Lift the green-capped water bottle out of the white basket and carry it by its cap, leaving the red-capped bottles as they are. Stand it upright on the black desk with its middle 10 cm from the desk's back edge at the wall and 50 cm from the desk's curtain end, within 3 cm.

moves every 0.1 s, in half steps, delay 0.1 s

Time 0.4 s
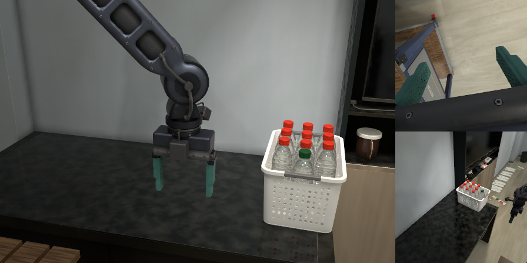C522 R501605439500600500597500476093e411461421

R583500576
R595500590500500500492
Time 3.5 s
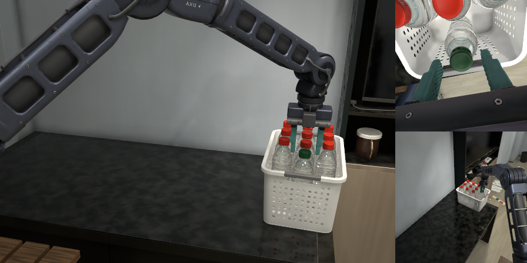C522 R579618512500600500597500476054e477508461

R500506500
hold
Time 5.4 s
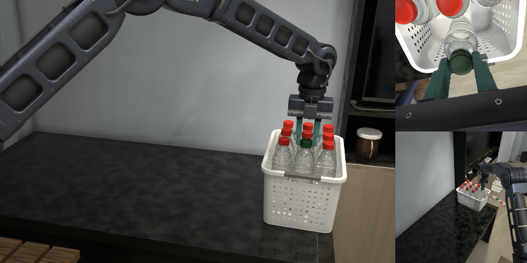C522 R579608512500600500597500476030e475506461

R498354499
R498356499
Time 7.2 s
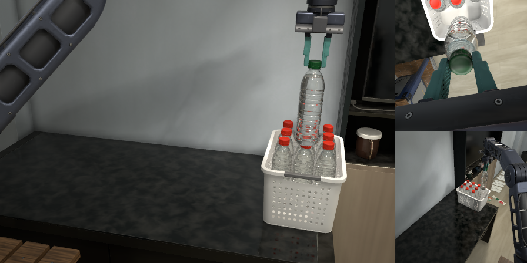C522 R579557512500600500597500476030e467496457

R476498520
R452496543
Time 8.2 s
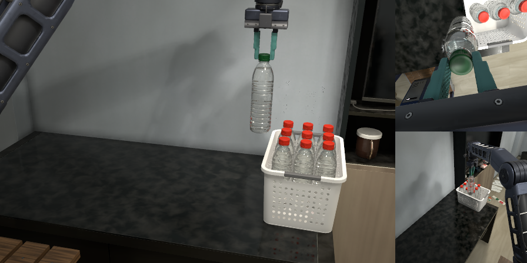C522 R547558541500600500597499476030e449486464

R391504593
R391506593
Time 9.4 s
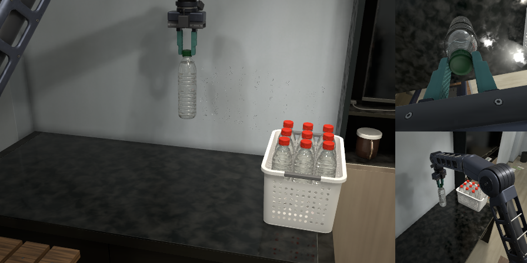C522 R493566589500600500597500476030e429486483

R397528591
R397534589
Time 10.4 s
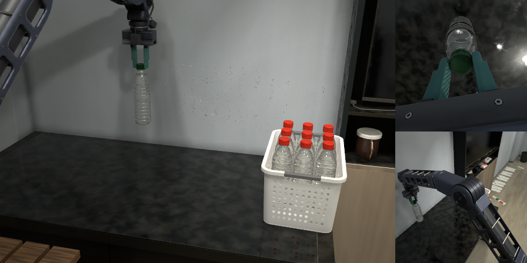C522 R453586624500600500597500476030e418500506

R436606553
R452614541
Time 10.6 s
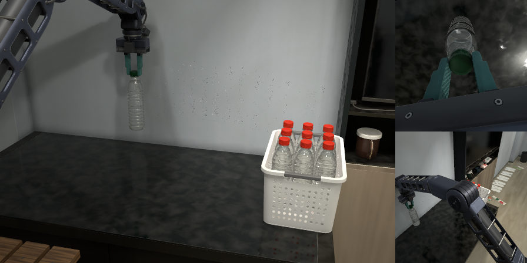C522 R446597631500600500597500476030e416507514

R469614528
R483598515
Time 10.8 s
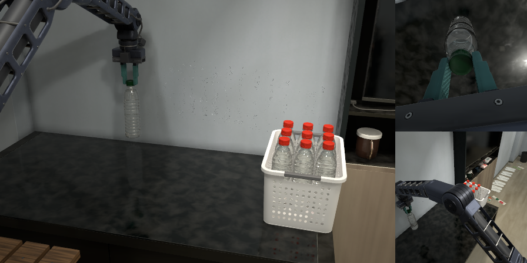C522 R442608634500600500597500476030e415511518

R493574506
R497548501
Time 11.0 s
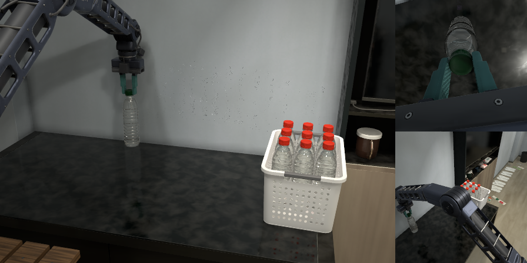C522 R442615635500600500597500476030e415514520

R500530500
hold
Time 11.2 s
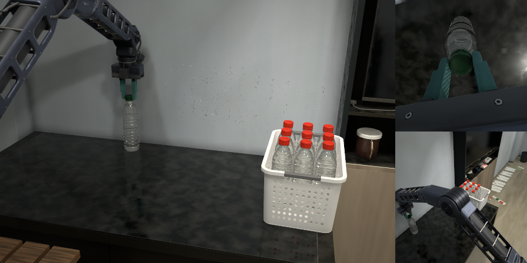C522 R442618635500600500597500476030e415515520

R500502500
hold
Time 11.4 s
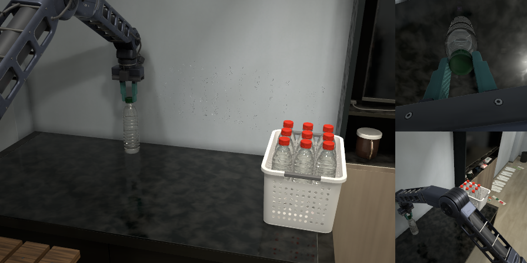C522 R442620635500600500597500476030e415516521

R500498500
hold
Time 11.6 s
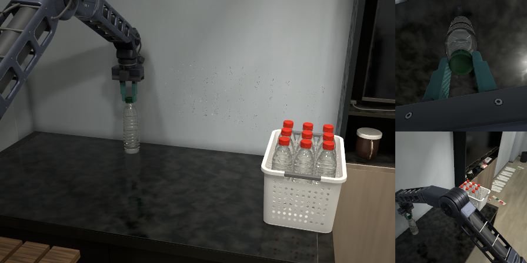C522 R442620635500600500597500476030e415516521

R500500500500500500515
hold
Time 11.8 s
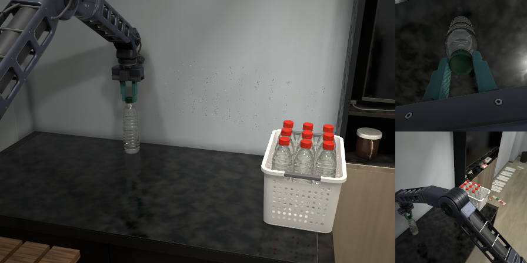C522 R442620635500600500597500476030e415516521

hold
hold
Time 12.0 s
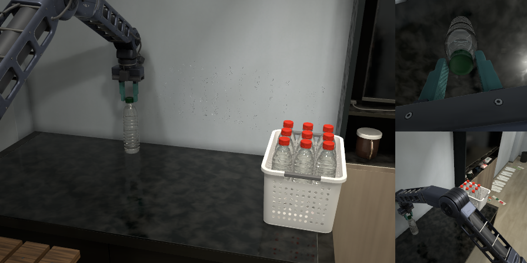C522 R442620635500600500597500476045e415516521

R498498499500500500514
R498486499
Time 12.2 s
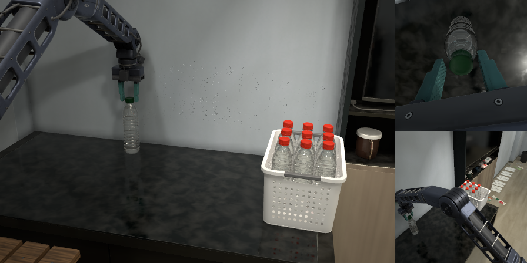C522 R442620635500600500597500476056e415516521

R499466497500500500515
R500432496e502474479
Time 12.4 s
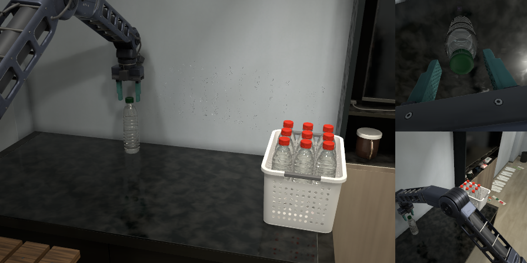C522 R442619635500600500597500476070e415516521

R497408486500500500505
R491400464
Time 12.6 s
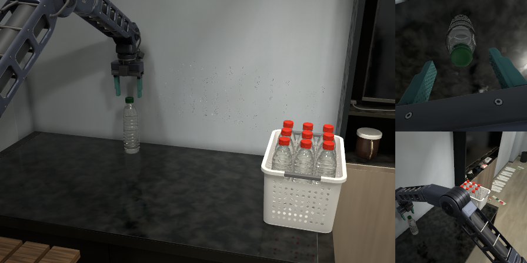C522 R442613634500600500597500476079e415514520

R484410439
R484436435
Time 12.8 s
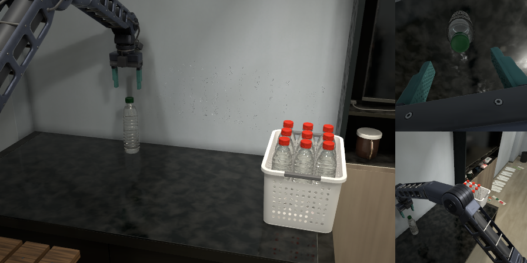C522 R440602630500600500597500476079e414506513

R488460445
R492482468
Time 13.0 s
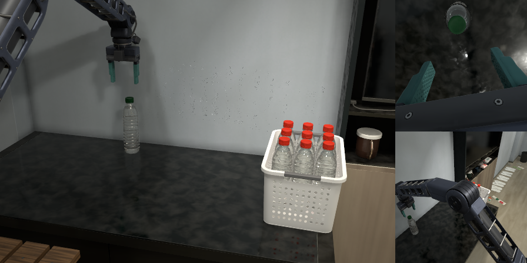C522 R439598624500600500597500476079e413500508

hold
R498498495
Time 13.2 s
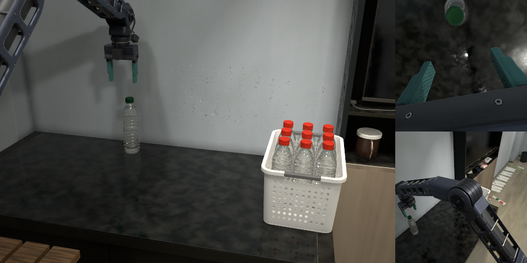C522 R439597623500600500597500476079e413499507

hold
hold
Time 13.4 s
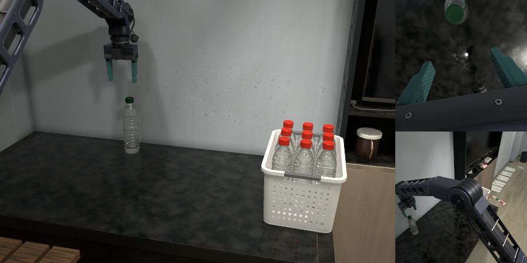C522 R439597622500600500597500476079e412498507

hold
hold
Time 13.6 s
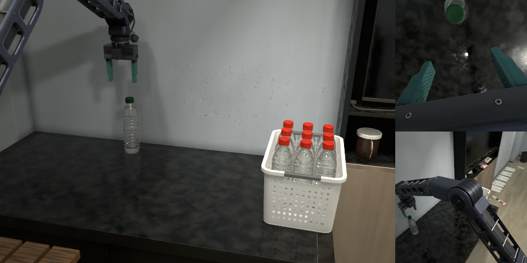C522 R439597622500600500597500476079e412498507

hold
hold
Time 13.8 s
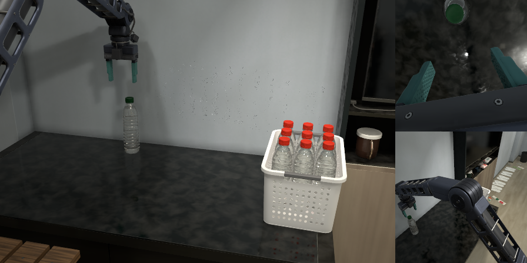C522 R439597622500600500597500476079e413498507

hold
hold
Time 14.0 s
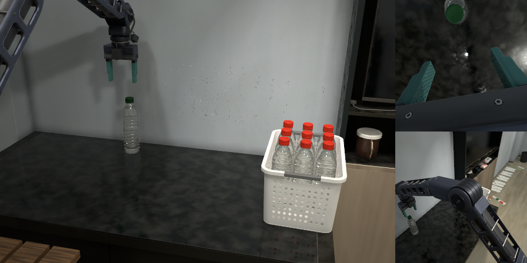C522 R439597622500600500597500476079e413498507

done
